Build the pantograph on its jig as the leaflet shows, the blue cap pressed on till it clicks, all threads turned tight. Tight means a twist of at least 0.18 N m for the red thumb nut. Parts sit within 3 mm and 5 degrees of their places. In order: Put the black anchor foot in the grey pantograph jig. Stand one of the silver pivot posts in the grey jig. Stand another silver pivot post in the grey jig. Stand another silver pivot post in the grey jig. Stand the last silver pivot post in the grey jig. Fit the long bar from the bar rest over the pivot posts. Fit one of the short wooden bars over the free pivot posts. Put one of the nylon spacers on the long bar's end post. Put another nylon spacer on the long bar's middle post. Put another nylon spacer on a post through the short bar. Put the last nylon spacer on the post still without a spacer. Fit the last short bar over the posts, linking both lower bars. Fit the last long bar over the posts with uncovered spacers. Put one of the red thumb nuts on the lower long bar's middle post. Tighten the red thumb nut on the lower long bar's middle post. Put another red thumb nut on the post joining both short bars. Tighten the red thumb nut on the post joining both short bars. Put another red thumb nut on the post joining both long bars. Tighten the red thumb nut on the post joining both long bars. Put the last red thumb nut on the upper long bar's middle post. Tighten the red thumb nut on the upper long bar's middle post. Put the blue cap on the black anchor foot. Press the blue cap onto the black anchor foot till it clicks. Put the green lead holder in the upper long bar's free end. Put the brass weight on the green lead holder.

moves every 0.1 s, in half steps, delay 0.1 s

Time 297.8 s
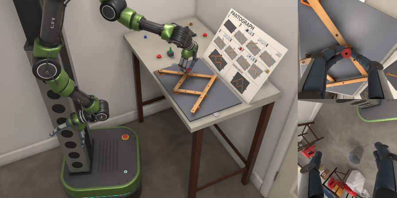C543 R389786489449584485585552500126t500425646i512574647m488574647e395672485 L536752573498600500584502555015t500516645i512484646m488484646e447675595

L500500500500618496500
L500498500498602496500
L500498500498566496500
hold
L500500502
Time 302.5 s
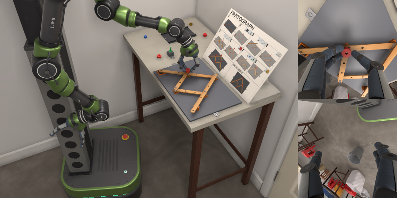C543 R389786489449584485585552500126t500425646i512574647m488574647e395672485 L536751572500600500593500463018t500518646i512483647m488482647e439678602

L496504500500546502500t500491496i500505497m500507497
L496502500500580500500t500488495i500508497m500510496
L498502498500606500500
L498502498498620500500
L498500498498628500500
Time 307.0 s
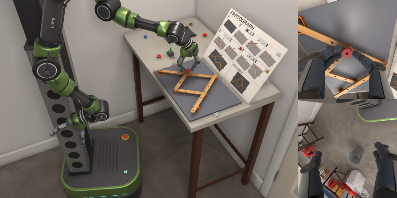C543 R389786489449584485585552500126t500425646i512574647m488574647e395672485 L536752573499600500598501521026t500522646i512479647m488478647e440677599

L500498502502372500500
L500498500502372500500
L498498500502372500500
L498498500502372500500
L496498502500372500500
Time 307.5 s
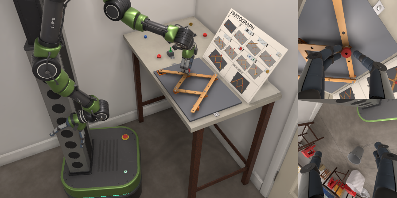C543 R389786489449584485585552500126t500425646i512574647m488574647e395672485 L536752573500600499538501592029t500524646i512477647m488477647e453673592

L496498502500372500500
L496498500500372502500
L496498500500372502500
L498498500500372502500
L496498502500374502500
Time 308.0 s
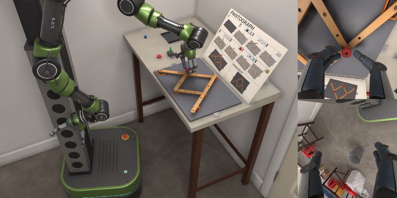C543 R389786489449584485585552500126t500425646i512574647m488574647e395672485 L535752572500600500444501583029t500524646i512477647m488477647e470664587

L498498500500374502500
L496498500500372502500
L498498500500372500500
L498498500500372500500
L498498500500372500500
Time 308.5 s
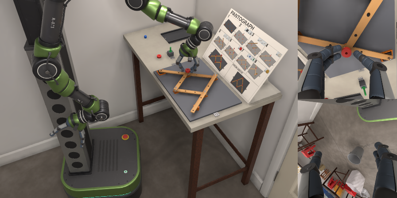C543 R389786489449584485585552500126t500425646i512574647m488574647e395672485 L535752572500600500401500489029t500524646i512477647m488477647e475662594

L498498500498372500500
L498498500498372500500
L498498500498372500500
L498498498500374500500
L498500500500374500500
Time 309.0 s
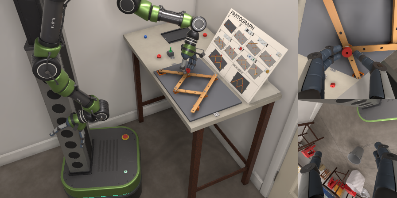C543 R389786489449584485585552500126t500425646i512574647m488574647e395672485 L535751572500600500447500415029t500524646i512477647m488477647e464669600

L500500500500372500500
L500500500500372498500
L500498500500372498500
L498498502500374498500t500495500i500504500m500505500
L500498502500380498500i500505500
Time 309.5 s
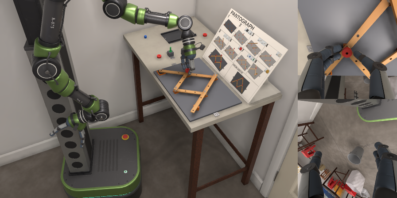C543 R389786489449584485585552500126t500425646i512574647m488574647e395672485 L536752572499600500550501413029t500524646i512477647m488477647e443677602

L500498500500388498500t500495500m500505500
L500498498500416498500t500494500i500505500m500506500
L500498498500452498500t500494500i500505500m500505500
L498500500500480498500t500499500i500505500m500506500
L498504500t500496498i500502499m500503499
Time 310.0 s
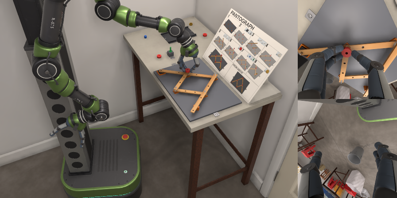C543 R389786489449584485585552500126t500425646i512574647m488574647e395672485 L536751572499600500592501461018t500518646i512483647m488483647e439678602

L498504500500520500500t500492497i500505498m500506498
L498504500500558500500t500487495i500507497m500507496
L498502500500590500500
L498502500500612500500i500508498m500509497
L498502498498622500500i500508497
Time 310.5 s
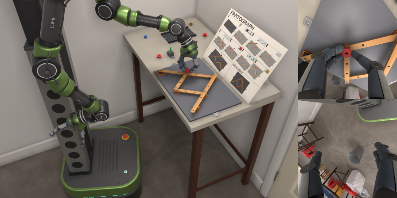C543 R389786489449585485585552500126t500425646i512574647m488574647e395672485 L536752572499600500579501439015t500516645i512484646m488484646e440678602

L498500498498630500500
L496500500498632500500
L496500500498632500500
L496500502498632502500
L496500502500632502500
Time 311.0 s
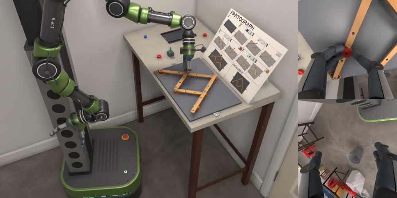C543 R389786489449584485585552500126t500425646i512574647m488574647e395672485 L535752572501600501494501400015t500516645i512484646m488484647e454674602

L496500502500632502500
L496500502500632502500
L496500502500632502500
L496500502500632502500
L496500502500632502500
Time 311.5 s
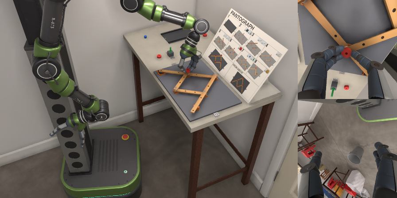C543 R389786489449584485585552500126t500425646i512574647m488574647e395672485 L535752572501600500407500462015t500516645i512484646m488484647e474663595

L498500502502630500500
L498500504502630500500
L498500504502632500500
L498500504502632500500
L500500502502632500500
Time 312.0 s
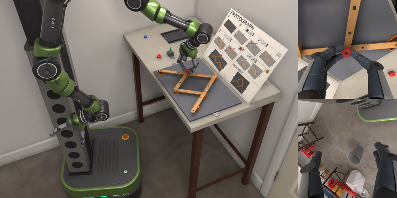C543 R389786489449584485585552500126t500425646i512574647m488574647e395672485 L535752573500600499419500558015t500516645i512484646m488484647e474662588

L500500502500632500500
L500500502500632498500
L500500502500632498500
L500500502500632498500
L500500502500632498500
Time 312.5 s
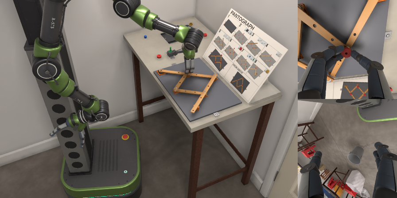C543 R389786489449584485585552500126t500425646i512574647m488574647e395672485 L535752573499600499506501600015t500516645i512484646m488484647e458670590

L500500500500634496500
L500500500500634496500
L500500498498632496500
L500500498498630496500
L500500500498622496500
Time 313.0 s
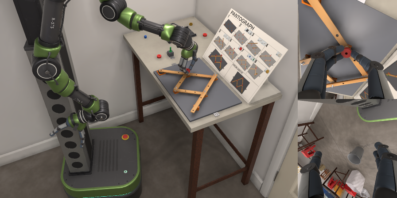C543 R389786489449584485585552500126t500425646i512574647m488574647e395672485 L536752573498600500588502547015t500516645i512484646m488484647e443677598

L500500500498614496500
L500500500498584496500
L500498500498548496500
L498498500498518498500
hold
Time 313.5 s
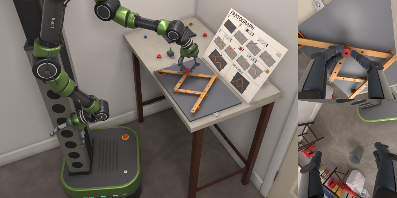C543 R389786489449584485585552500126t500425646i512574647m488574647e395672485 L536752572500600501598501483015t500516645i512484646m488484647e438678601

L500500500
hold
hold
Lt500490497
Lt500495499i500504499m500504499
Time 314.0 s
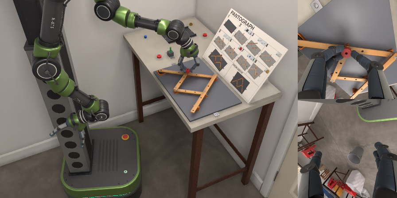C543 R389786489449584485585552500126t500425646i512574647m488574647e395672485 L536752572500600500598500482015t500516645i512484646m488484647e438678601

L498498500500496500500t500501500i500499500m500499500
L498498502500482500500t500501500i500498500m500498500
L498498502500464500500t500503500i500497500m500497500
L498498502500436500500t500503500i500496500m500496500
L498498502500412500500t500506500i500494500m500494500
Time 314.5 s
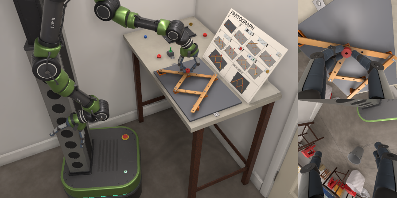C543 R389786489449584485585552500126t500425646i512574647m488574647e395672485 L536752573499600500600501492019t500518646i512482646m488482647e438678601

L498498502500392500500
L500498502500380498500i500498500m500497500
L500498502502374498500
L500498500502372500500
L500498500502372500500
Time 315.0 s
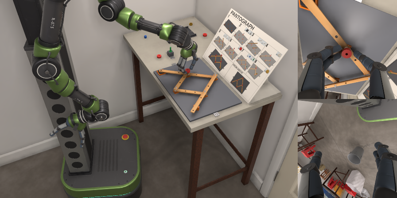C543 R389786489449584485585552500126t500425646i512574647m488574647e395672485 L535752573500600499568501573030t500524646i512477646m488477647e449675594

L498498500500372500500
L496498502500372500500
L496498502500372502500
L496498500500372502500
L496498500500372502500
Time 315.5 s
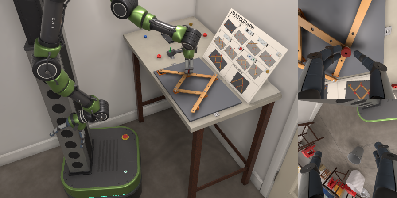C543 R389786489449584485585552500126t500425646i512574647m488574647e395672485 L535752573500600499476501597030t500524646i512477646m488477647e466666588

L496498500500372502500
L498496500500372502500
L498496500500372502500
L498498500500372502500
L498500502500374500500
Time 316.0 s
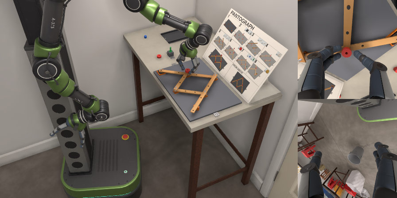C543 R389786489449584485585552500126t500425646i512574647m488574647e395672485 L535752573500600500406500533030t500524646i512477646m488477647e476660590

L498498500500374500500
L498498500500372500500
L498498500498372500500
L498498500498372500500
L498498498498372500500
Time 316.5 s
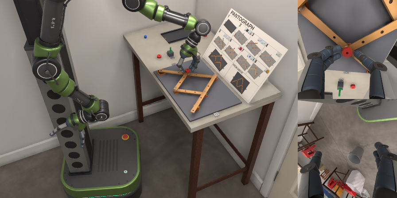C543 R389786489449584485585552500126t500425646i512574647m488574647e395672485 L535752572500600501415501448030t500524646i512477646m488477647e471665597

L498500498500372500500
L498500500500372500500
L498500500500372500500
L498498500498374498500
L498498500500374498500
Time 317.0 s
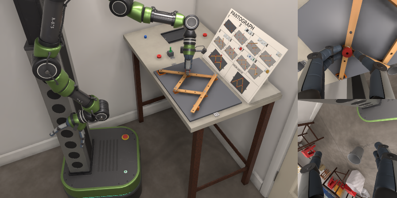C543 R389786489449584485585552500126t500425646i512574647m488574647e395672485 L536752572499600501507501400030t500524646i512477646m488477647e450675602

L498498502500374498500t500498500i500501500m500502500
L500498502500378498500t500494500i500504500m500506500
L500498500500384498500
L502498498500404498500t500494500i500504500m500506500
L502498498500440498500t500499500i500505500m500506500
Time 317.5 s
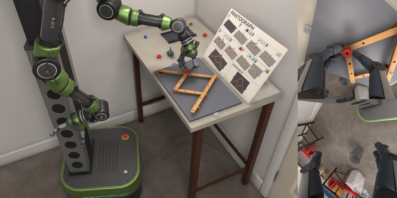C543 R389786489449584485585552500126t500425646i512574647m488574647e395672485 L536752573499600500585501447021t500520646i512480646m488481647e439678602

L500500500m500501499
L498502500500492500500i500505500m500501499
L498502500500510500500i500505500
L496502500500546500500t500495498i500501499m500505499
L498502500500580500500t500491497i500503498m500507498
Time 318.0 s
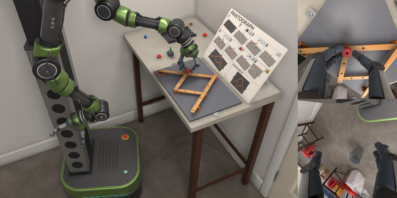C543 R389786489449584485585552500126t500425646i512574647m488574647e395672485 L536752572499600500592501462019t500520646i512485647m488483647e439678602

L498500500500606500500t500493498i500501499m500505499
L498500500498620500500t500493498i500503499m500505499
L498500500498628500500t500492498i500504499m500506499
L498500500498632500500t500491497i500506498m500507498
L498500500498632500500t500490497m500508497
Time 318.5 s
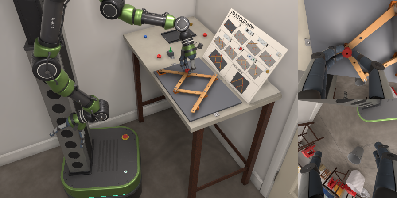C543 R389786489449584485585552500126t500425646i512574647m488574647e395672485 L535752572499600501530501405017t500518645i512484646m488484647e449675602

L498500500498632500500i500507498m500509497
L496500500498632500500t500489496
L496498500498632502500m500509497
L496498502500630502500
L496498502500630502500m500510497
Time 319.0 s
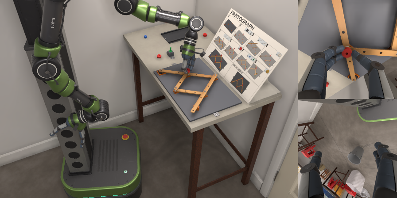C543 R389786489449584485585552500126t500425646i512574647m488574647e395672485 L535752572501600500442501418016t500518645i512485646m488484647e464669600

L496498502500630502500
L496498502500632502500
L496498502500632502500
L496498502500632500500
L496500502500630500500
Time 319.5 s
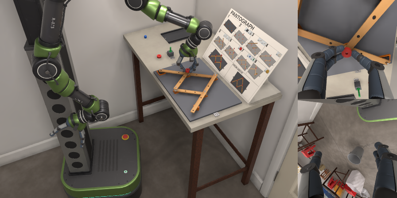C543 R389786489449584485585552500126t500425646i512574647m488574647e395672485 L535752573500600500400500506016t500518645i512484646m488484647e476661592

L498500502500630500500
L498500502500632500500
L498498502500632500500i500508497
L498498504502632500500
L500498504502632500500
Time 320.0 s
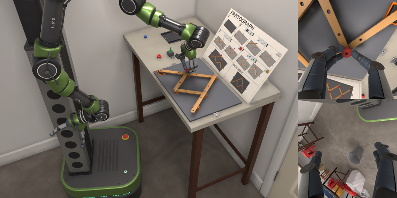C543 R389786489449584485585552500126t500425646i512574647m488574647e395672485 L535752573499600499461501592016t500518645i512484646m488484647e466666588

L500500502500632498500
L500500502500632498500
L500498502500632498500
L500498502500632498500
L500498500498632496500
